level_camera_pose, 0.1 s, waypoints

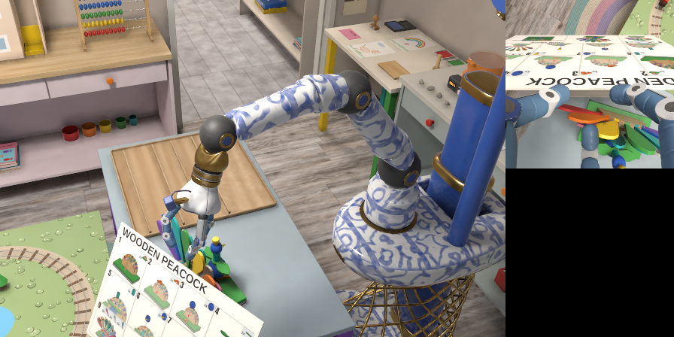R -122 835 794, -27 91 -31, -37 20 91, 44, tips 0 -30 147, 26 15 147, -26 15 147. Base. Camera 1140, 1 62 78, 100 -2 0
R469709449473591469463520591044t500500500i500500500m500500500 B500500500

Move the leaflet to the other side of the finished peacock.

B500525500
